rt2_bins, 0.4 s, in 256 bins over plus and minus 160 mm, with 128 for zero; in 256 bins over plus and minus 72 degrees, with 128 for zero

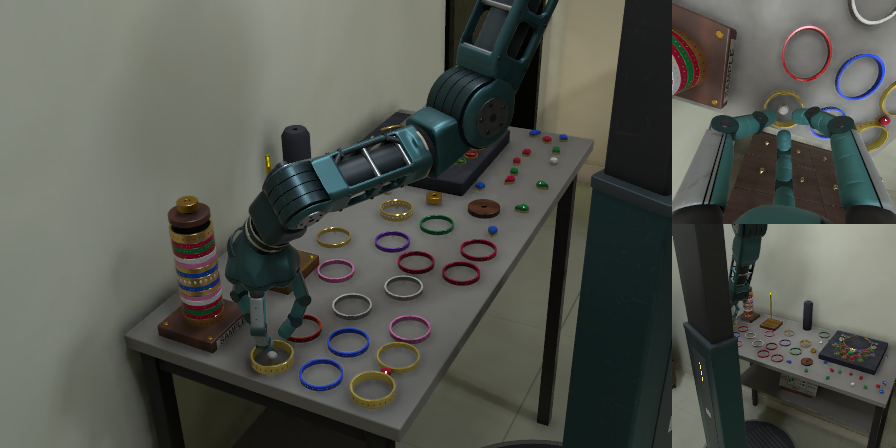R 198 431 50, 0 0 -100, -97 -22 0, 22, tips 0 -19 152, 17 10 152, -17 10 152. Base. Camera -602 914 739, 69 -53 -49, -62 -78 -5

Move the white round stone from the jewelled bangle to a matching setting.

0 133 129 117 132 113 128 217 128 128 128 128 128 128 128 128 128 128 128 128
